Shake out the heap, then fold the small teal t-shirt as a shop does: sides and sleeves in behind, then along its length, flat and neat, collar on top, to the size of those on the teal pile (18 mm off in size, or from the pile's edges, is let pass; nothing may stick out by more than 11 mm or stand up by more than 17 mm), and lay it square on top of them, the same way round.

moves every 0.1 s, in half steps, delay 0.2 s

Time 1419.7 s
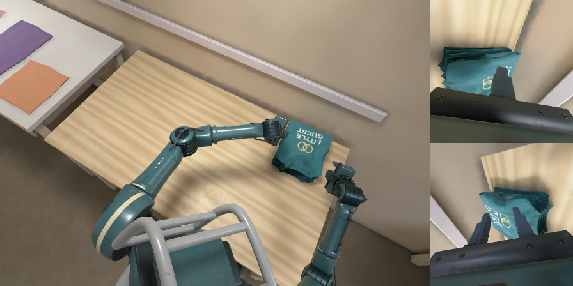C562 R626722339523567570470574440050e594728239 L582720383542579544537441572000e484682348

R464516477521500488500
R474524491521500488500
R479528499519502488500
R479528499519502488500
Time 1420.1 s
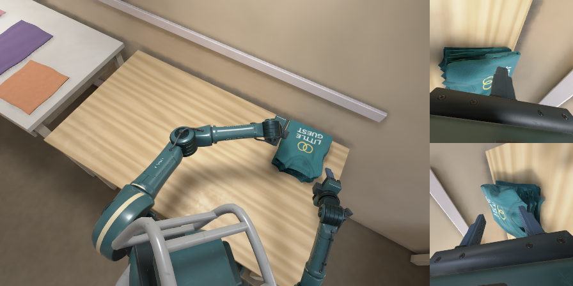C562 R617724333529553580476585453072e586736226 L582720383542579544537441572000e484682348

R477526498520500490500
R478528496520500490500
R478528496521502488500
R478528496521502488500
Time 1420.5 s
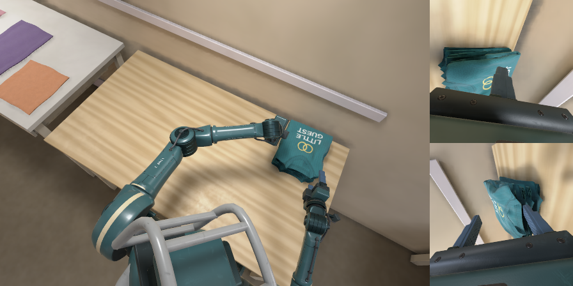C562 R612730332533538587483592466080e576741218 L582720383542579544537441572000e484682348

R475528498521500488500
R478524496519500490500
R486516497511500493500
hold
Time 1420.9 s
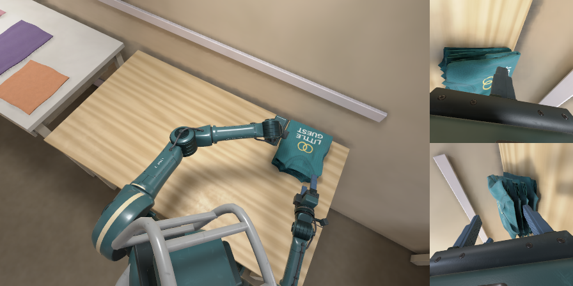C562 R608735332536521591491598481080e565744213 L582720383542579544537441572000e484682348

hold
R508480507499502502530
R514460515497504503500e510500533
R516448521495504502500e514498543
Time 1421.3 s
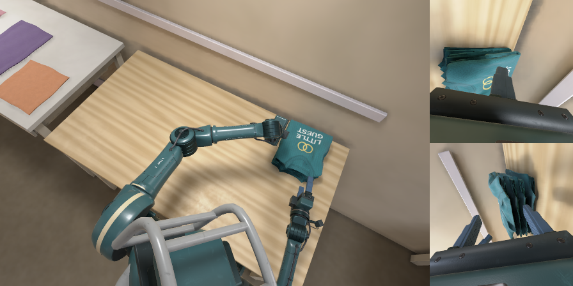C562 R607736332536518591492598484080e565745213 L582720383542579544537441572000e484682348

R517448519495504502500e519496543
R519450517496504501500e521494542
R518452521496504501500 Le501490503
R521464531
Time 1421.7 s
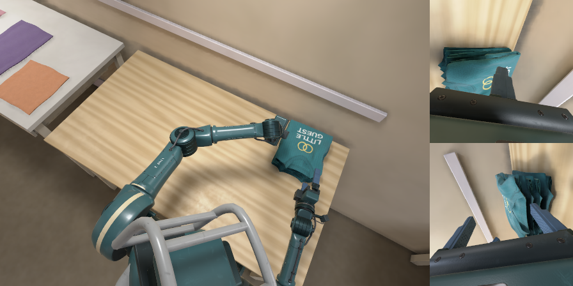C562 R610726336539521590490598481110e568744222 L582720383542579544537441572000e484682348

R525478543
R528486548
R528486548
R528486546
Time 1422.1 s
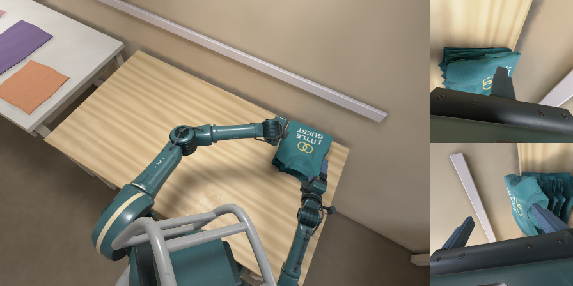C562 R615719343540523589490597480110e574741233 L582720383542579544537441572000e484681348

R528486546
R528486548
R526488547e514478545
R523494542e509480541
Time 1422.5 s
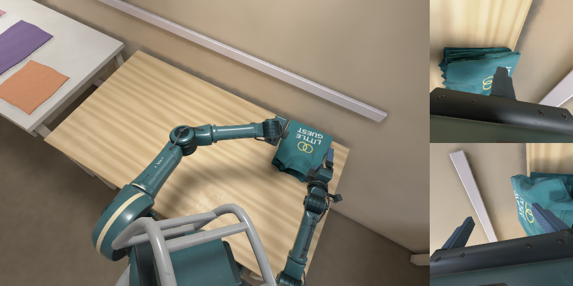C562 R621716353540522589490597480110e579736242 L582720383542579544537441572000e484681348

R520500539
R519504536
R519504536
R519504536
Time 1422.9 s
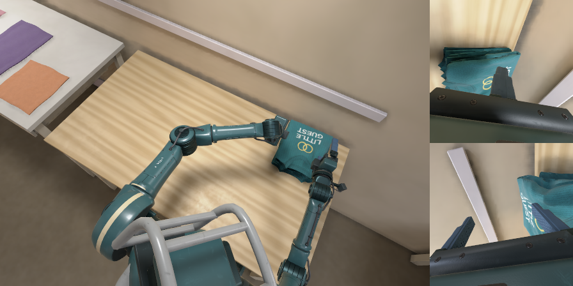C562 R626715363540522589490597480110e581732250 L582720383542579544537441572000e484681348

R519502536
R519504536
R518504534
R512508521
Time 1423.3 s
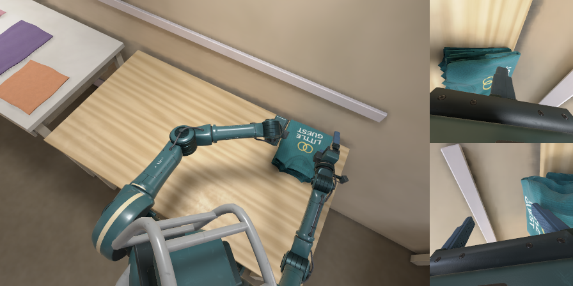C562 R631716371540522589490597480110e583727257 L582720383542579544537441572000e484681348

R504512506
R501516498
R501516498
R503512499
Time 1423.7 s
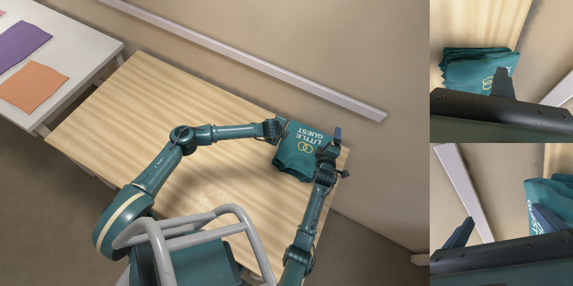C562 R633718374540522589490597480110e583726259 L582720383542579544537441572000e484681348

R503510499
R503508499
R502508501
R503508499
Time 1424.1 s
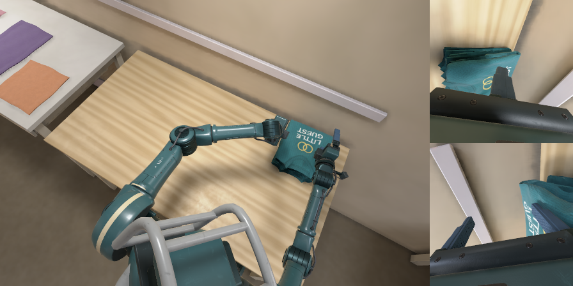C562 R633721374540522589490597480110e583726258 L582720383542579544537441572000e484681348

R501506498
R501508498
R502508501
R503508499
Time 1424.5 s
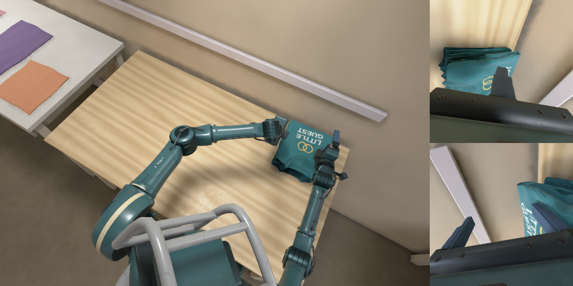C562 R633722374540522589490597480110e583726258 L582720383542579544537441572000e484681348

R503506499
R503508499
R503508499
hold
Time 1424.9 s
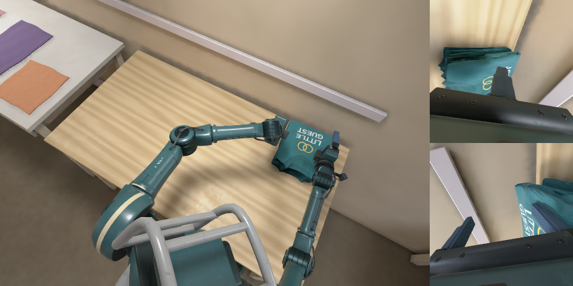C562 R634724374540522589490597480110e583726257 L582720383542579544537441572000e484681348

R500502500
hold
hold
R500502500
R501504498
